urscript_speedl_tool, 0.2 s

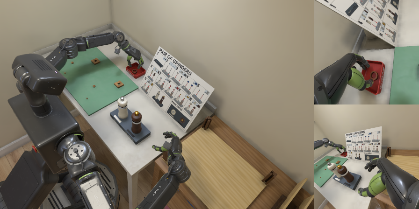R 84 914 534, -60 61 51, 65 1 76, 64, tips 15 7 124, 24 86 125, 6 86 125, -10 41 66, -22 39 60. L -69 1052 1170, -1 100 1, -99 -1 14, 38, tips 15 -21 124, 24 -73 125, 6 -74 125, -10 -40 65, -21 -39 59. Base. Camera 1113, 6 78 63, 100 -7 0

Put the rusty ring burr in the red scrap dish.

speedl(in_tool([0.000, 0.000, 0.000, 0.00, 0.00, 0.00]), a=5) # right
rq_move(84) # right
set_thumb([0.000, 0.000, 0.000]) # right
set_index([0.000, 0.000, 0.000]) # right
set_middle([0.000, 0.000, 0.000]) # right
set_ring([0.000, 0.000, 0.000]) # right
set_little([0.000, 0.000, 0.000]) # right
speedl(in_tool([0.011, 0.012, -0.166, 0.00, 0.00, 0.00]), a=5) # left
rq_move(155) # left
set_thumb([0.000, 0.000, 0.000]) # left
set_index([0.000, 0.000, 0.000]) # left
set_middle([0.000, 0.000, 0.000]) # left
set_ring([0.000, 0.000, 0.000]) # left
set_little([0.000, 0.000, 0.000]) # left
set_base([0.000, 0.000, 0.00])
